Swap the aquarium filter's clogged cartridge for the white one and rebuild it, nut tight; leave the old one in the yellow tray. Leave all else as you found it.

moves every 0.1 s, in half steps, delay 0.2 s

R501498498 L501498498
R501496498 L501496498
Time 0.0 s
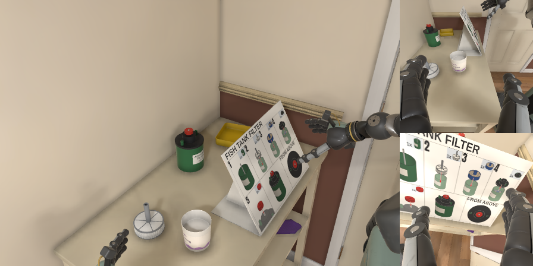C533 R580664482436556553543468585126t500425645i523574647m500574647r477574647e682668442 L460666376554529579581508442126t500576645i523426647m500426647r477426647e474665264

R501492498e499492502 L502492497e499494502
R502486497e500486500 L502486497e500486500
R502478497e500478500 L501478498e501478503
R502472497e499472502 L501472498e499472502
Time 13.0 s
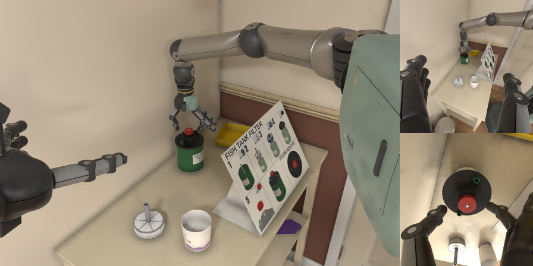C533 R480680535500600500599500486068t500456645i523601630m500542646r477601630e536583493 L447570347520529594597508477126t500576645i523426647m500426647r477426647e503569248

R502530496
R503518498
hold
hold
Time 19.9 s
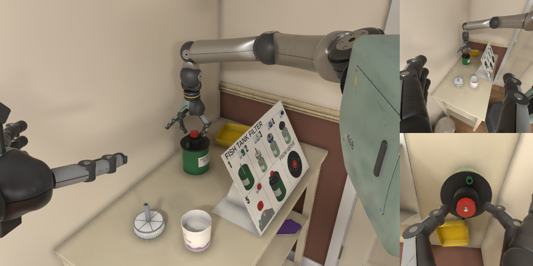C533 R486681531500600500413500550058t500461645i523602629m500537646r477603629e549590498 L447570347520529594597508477126t500576645i523426647m500426647r477426647e503569248

R502498496502598499500
R502498496500562500500
R503496498501522502500
hold
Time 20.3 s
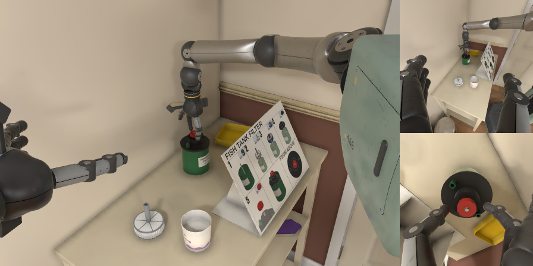C533 R486681531500600500465500594058t500461645i523603629m500537646r477603629e548592497 L447570347520529594597508477126t500576645i523426647m500426647r477426647e503569248

hold
R503500498
hold
R504500495
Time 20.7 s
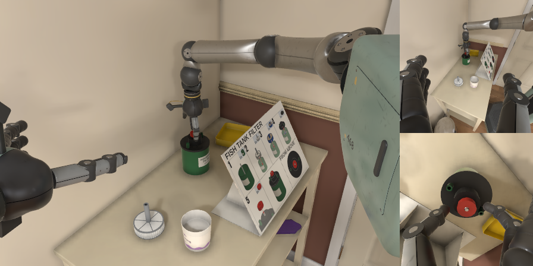C533 R486681531500600500483500599058t500461645i523603629m500537646r477603629e549593498 L447570347520529594597508477126t500576645i523426647m500426647r477426647e503569248

hold
hold
hold
Rt500503500m500497500
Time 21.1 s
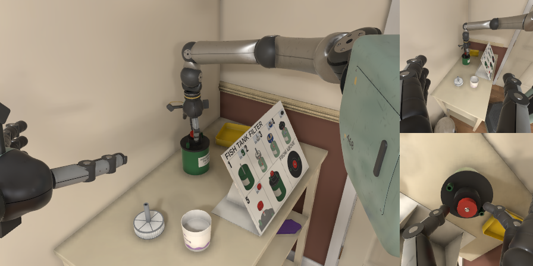C533 R487682530500600500483500598058t500461645i523603629m500537646r477603629e549593498 L447570347520529594597508477126t500576645i523426647m500426647r477426647e503569248

Rt500505500m500495500
hold
Rt500505500m500495500
Rt500505500m500495500
Rm500495500
Rt500505500m500495500
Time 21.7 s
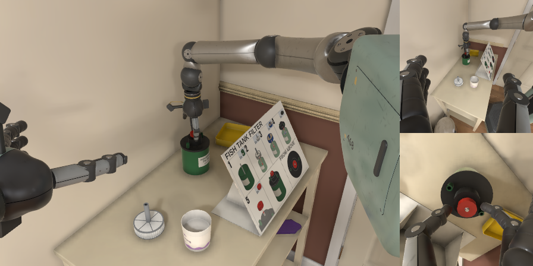C533 R487681531500600500483500598049t500466645i523603629m500532646r477603629e549593498 L447570347520529594597508477126t500576645i523426647m500426647r477426647e503569248

Rt500505500m500495500
Rm500495500
Rt500505500m500495500
Rt500505500m500495500
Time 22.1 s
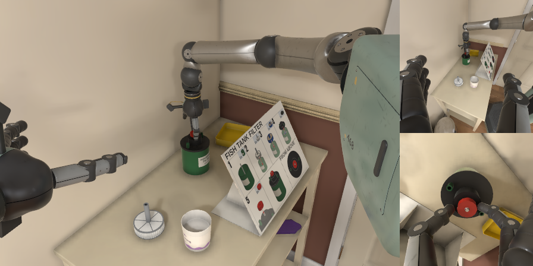C533 R487681530500600500483500598038t500471645i523603629m500526646r477603629e549593498 L447570347520529594597508477126t500576645i523426647m500426647r477426647e503569248

Rm500501500
Rt500504500m500501500
Rt500504500
Rt500502500
Rt500511496i500497502m500481494r500497502
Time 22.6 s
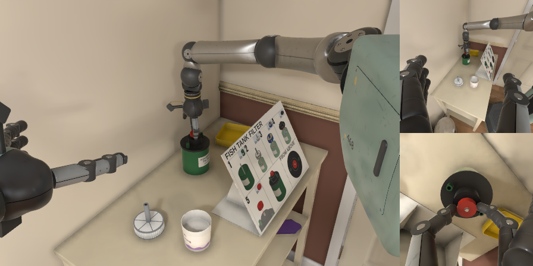C533 R487681530500600500483500598032t500476645i523603629m500525647r477603629e549593498 L447570347520529594597508477126t500576645i523426647m500426647r477426647e503569248

Rt500522490i500495504m500464483r500495504
Rt500531484i500494505m500453472r500494505
R503498498i500494505m500455474r500494505
R503502498t500531485i500494505m500455474r500494505
R503504498500476500500i500493505r500493505
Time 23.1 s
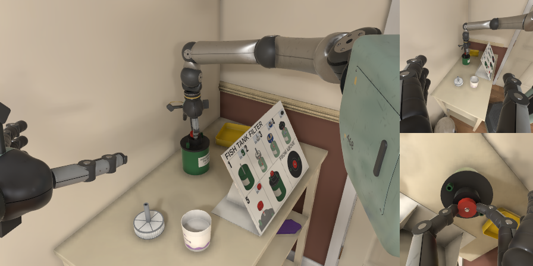C533 R487682531500600500483500598026t500479644i523598633m500522646r477598633e549593498 L447570347520529594597508477126t500576645i523426647m500426647r477426647e503569248

R503504498499432498500i500493504r500493504
R503504498499400498500i500493504r500493504e489490498
R503506498500390500500i500493504r500493504
R503506498500390500500i500494503r500494503
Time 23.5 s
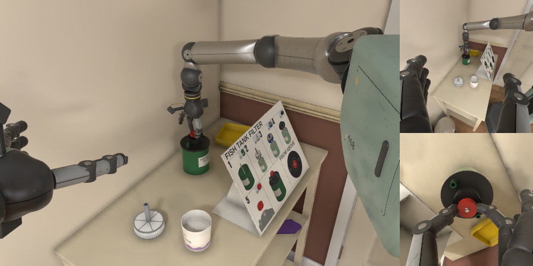C533 R487682530500600500461500592026t500479644i523591638m500522646r477591638e548593497 L447570346520529594597508477126t500576645i523426647m500426647r477426647e503569248

R501506497499388498500i500494503r500494503
R501506497499388498500i500495503r500495503
R502506496499388498500
R502506496499390498500t500530485i500497502r500497502
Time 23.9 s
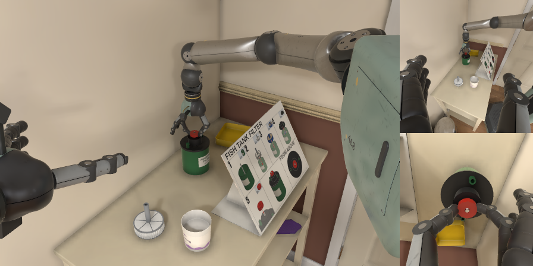C533 R487682531500600500403500523026t500479644i523583642m500522646r477583642e549590498 L447570346520529594597508477126t500576645i523426647m500426647r477426647e503569248

R502506496499390498500i500496502r500496502
R501506494499388498500
R501506494499388498500
R501506494499390498500
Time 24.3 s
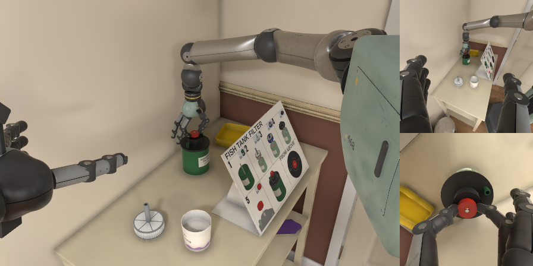C533 R487682531500600500417500444026t500479644i523579644m500522645r477579644e549588499 L447570346520529594597508477126t500576645i523426647m500426647r477426647e503569248

R503506493499388498500
R503506493499386498500e491488497
R503506493499386498500
R503506493499388498500
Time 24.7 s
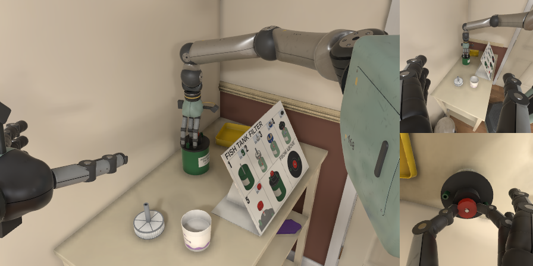C533 R487682531500600500485500401025t500479644i523578645m500522645r477578645e548587499 L447570347520529594597508477126t500576645i523426647m500426647r477426647e503569248

R503506493500388500500
R504506492500390500500
R505506494499388498500
R505506494499390498500
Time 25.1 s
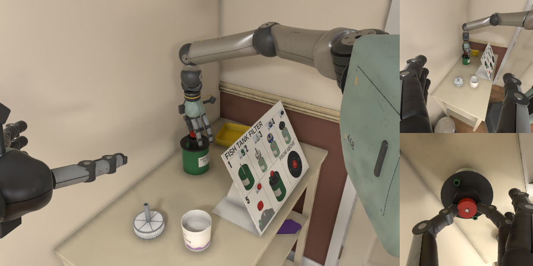C533 R486682531499600500563501422025t500479644i523578645m500522645r477578645e548584499 L447570346520529594597508477126t500576645i523426647m500426647r477426647e503569248

R505506494499386498500
R505506494499388498500
R507506495500388500500
R507506495500390500500
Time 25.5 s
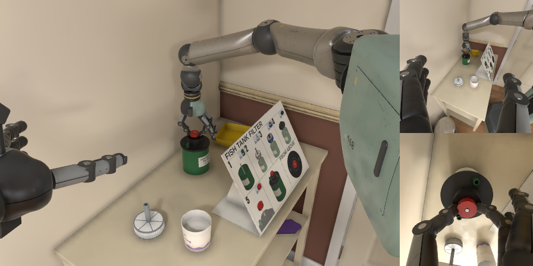C533 R486682531500600500599500484025t500479644i523578645m500522645r477578645e547583499 L447570346520529594597508477126t500576645i523426647m500426647r477426647e503569248

R507506495499388498500
R505506497499412498500
R505506497499458498500
hold
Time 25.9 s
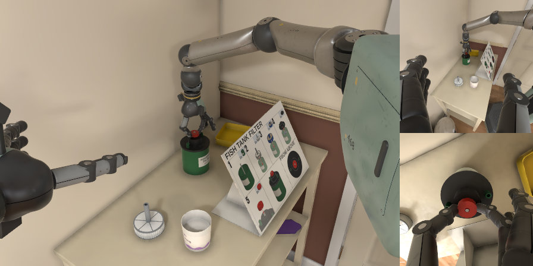C533 R486682531500600500573500568025t500479644i523578645m500522646r477578645e547581499 L447570346520529594597508477126t500576645i523426647m500426647r477426647e503569248

hold
R506500498500500500500t500523490m500464483
R506492498t500508497m500487496
R506492498t500499500m500500501
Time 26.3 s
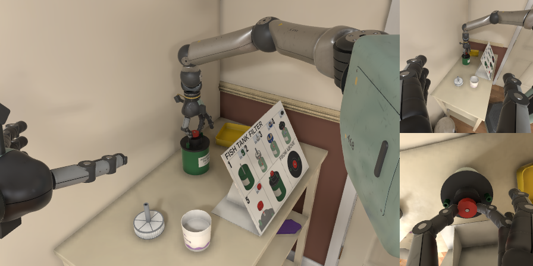C533 R486682531500600500566500575025t500479644i523578645m500522646r477578645e546581499 L447570346520529594597508477126t500576645i523426647m500426647r477426647e503569248

R505492497500508500500m500501500
R505494497500546500500
R505494497501586502500t500501499m500501499
R503496498503608501500t500499499m500502499
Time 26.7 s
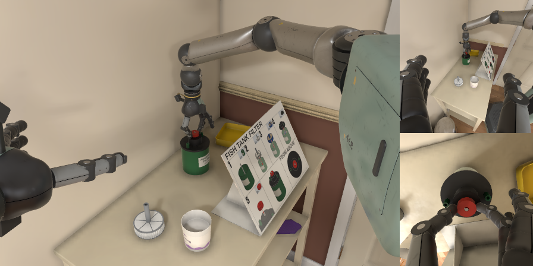C533 R486681531500600500570500571030t500476644i523578645m500524647r477578645e547580499 L447570347520529594597508477126t500576645i523426647m500426647r477426647e503569248

R502498499502610499500t500494500i500508496m500506500r500508496e490504492
R502500499500608500500t500493500i500516491m500505500r500516491
R502498499501610502500t500492501i500517491m500504501r500517491
R503498498501610502500t500496501i500516490r500516490
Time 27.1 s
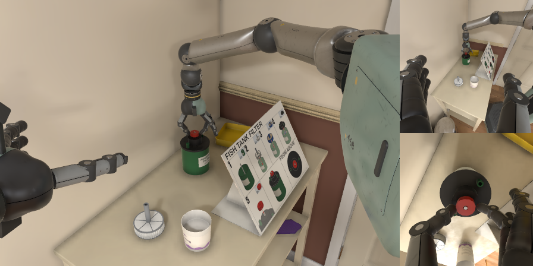C533 R487681530500600500600500500036t500473644i523581644m500527646r477581644e548581499 L447570346520529594597508477126t500576645i523426647m500426647r477426647e504569247

R503496498500608500500i500511492r500511492
R503496498500612500500i500507494r500507494
R502498496502612499500t500501500
R502498496503610501500
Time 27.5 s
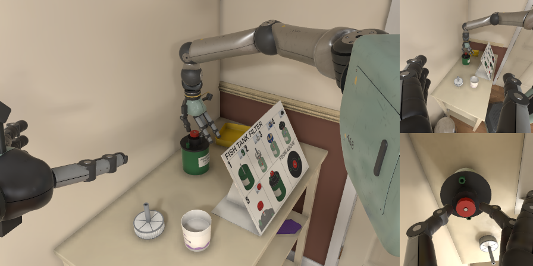C533 R487681531500600500567500426045t500468645i523599632m500530647r477599632e548583499 L447570347520529594597508477126t500576645i523426647m500426647r477426647e503569248

R502498496501608502500i500503497r500503497
R503498498500610500500
R503498498500608500500
R502498496501610502500
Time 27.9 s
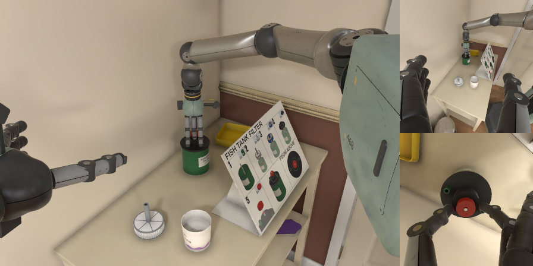C533 R487681531500600500491500400044t500468645i523600631m500530647r477600631e549585499 L447570347520529594597508477126t500576645i523426647m500426647r477426647e503569248

R502496496501610502500i500504497
R502496496500610500500e489504495
R503498498500608500500i500502498
R501498497501610502500
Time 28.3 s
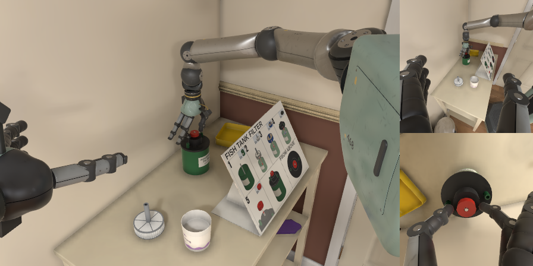C533 R487681531500600500427500432044t500468645i523601631m500530647r477600631e549587499 L447570347520529594597508477126t500576645i523426647m500426647r477426647e503569248

R502498496502610499500
R502496496500610500500
R503498498501608502500
R503498498501610502500
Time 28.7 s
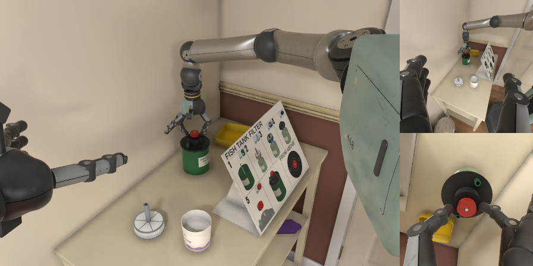C533 R487681530500600500402500518044t500468645i523603629m500530647r477600631e549588498 L447570347520529594597508477126t500576645i523426647m500426647r477426647e503569248

R503498498500610500500
R503498498500610500500
R502500496503600501500
R502498496503564501500
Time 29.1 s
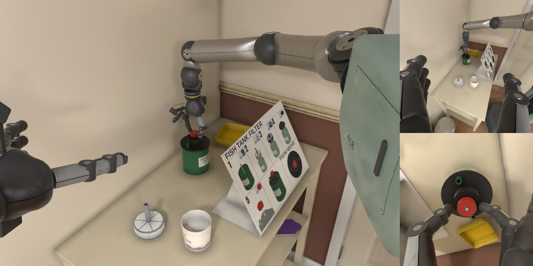C533 R487681531500600500439500579044t500468645i523603629m500530647r477600631e549591498 L447570347520529594597508477126t500576645i523426647m500426647r477426647e503569248

R502498496500524500500
hold
hold
hold
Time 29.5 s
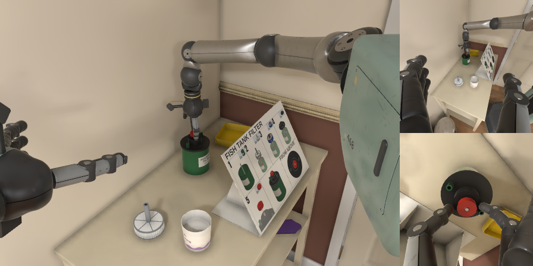C533 R487681531500600500483500599044t500468645i523603629m500530647r477600631e549592498 L447570347520529594597508477126t500576645i523426647m500426647r477426647e503569248

R503496498
hold
R502496499
hold
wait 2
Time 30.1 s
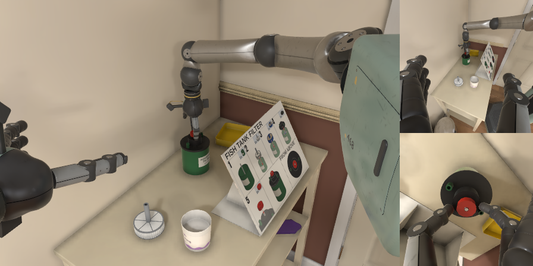C533 R487681531500600500483500599044t500468645i523603629m500530647r477600631e549592498 L447570347520529594597508477126t500576645i523426647m500426647r477426647e503569248

Rt500504500m500496500r500502498
Rt500505500m500495500
Rt500505500m500495500
Rt500505500m500495500r500503497
Rt500505500m500495500
Rt500505500m500495500
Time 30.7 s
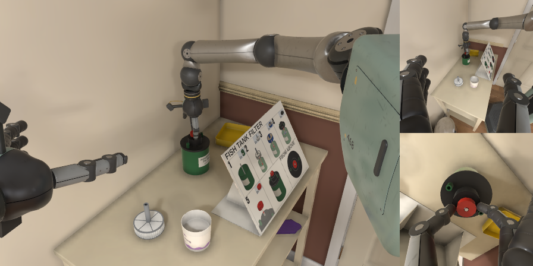C533 R487681531500600500483500599034t500473645i523603629m500525647r477599632e548592497 L447570347520529594597508477126t500576645i523426647m500426647r477426647e503569248

Rt500505500m500499500
Rt500504499i500499501m500493498r500503497
Rt500512496i500495504m500480493r500500499
Rt500519492i500494505m500469486r500497502
R503498498500474500500t500521491i500494505m500468485r500495504
R503498498500430500500t500522491i500494505m500468485r500495503
R503498498500400500500i500494505r500497502e496486501
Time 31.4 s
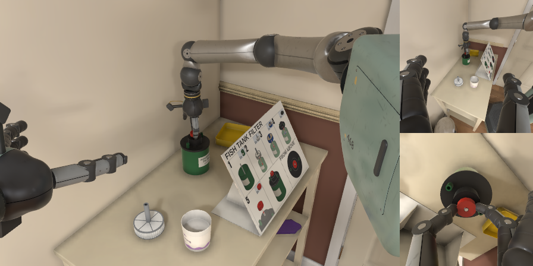C533 R487681531500600500481500598027t500477645i523598633m500521646r477595636e548592497 L447570347520529594597508477126t500576645i523426647m500426647r477426647e503569248

R503498498498392501500t500521492i500493505r500498501
R503500498498392501500i500493504
R503500498500392500500
R503500498500390500500i500494503r500503498
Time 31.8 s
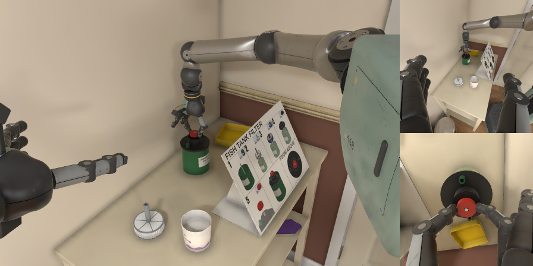C533 R487681531500600500420500560026t500477645i523591638m500521646r477586642e549590498 L447570346520529594597508477126t500576645i523426647m500426647r477426647e504569247

R503500498499390498500i500493504
R503500498499390498500
R503500498500390500500i500493503
R503500498500390500500
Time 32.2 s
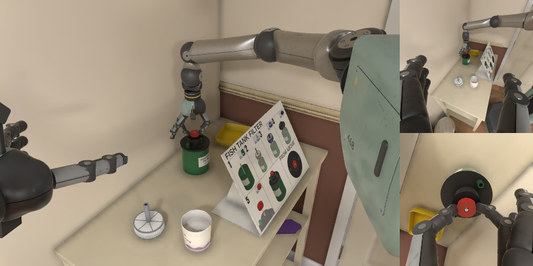C533 R487681531500600500402500482026t500477645i523584642m500521646r477585642e549588499 L447570346520529594597508477126t500576645i523426647m500426647r477426647e503569248

R503500498500390500500
R503500498499388498500
R503500498500390500500
R502500496500390500500
